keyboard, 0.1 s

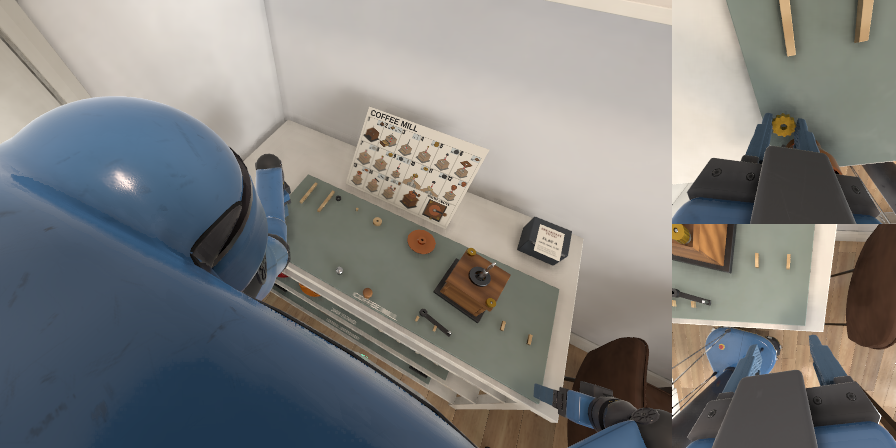R 475 709 17, 7 97 25, 95 0 -30, 69. L -198 837 599, 0 100 0, 62 0 -78, 33. Base. Camera 882, 0 84 54, 100 0 0

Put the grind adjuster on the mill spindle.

L> x6
